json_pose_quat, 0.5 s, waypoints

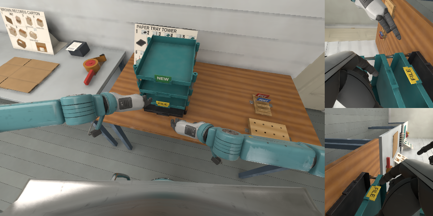R 375 -82 176, 70 -8 -71, 12 99 0, 57, tips 15 -2 124, 15 96 125, 6 44 74. L 421 108 266, 71 1 -70, -8 99 -6, 57, tips 15 2 124, 15 -96 125, 6 -44 74. Base. Camera 114 2 673, 56 2 -83, 3 -100 0
{"right": {"position": [0.375, -0.082, 0.176], "rotation": [0.383, 0.055, 0.922, -0.020], "gripper": 0.057, "thumb": [0.015, -0.002, 0.124], "index": [0.015, 0.096, 0.125], "middle": [0.006, 0.044, 0.074]}, "left": {"position": [0.421, 0.108, 0.266], "rotation": [0.385, -0.051, 0.922, -0.014], "gripper": 0.057, "thumb": [0.015, 0.002, 0.124], "index": [0.015, -0.096, 0.125], "middle": [0.006, -0.044, 0.074]}, "base": [0.000, 0.000, 0.000]}

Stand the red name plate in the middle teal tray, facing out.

{"right": {"rotation": [0.383, 0.050, 0.922, -0.019], "gripper": 0.058, "thumb": [0.015, -0.003, 0.124], "index": [0.015, 0.097, 0.125]}, "left": {"gripper": 0.058, "thumb": [0.015, 0.003, 0.124], "middle": [0.006, -0.044, 0.073]}, "base": [0.003, -0.016, -0.006]}
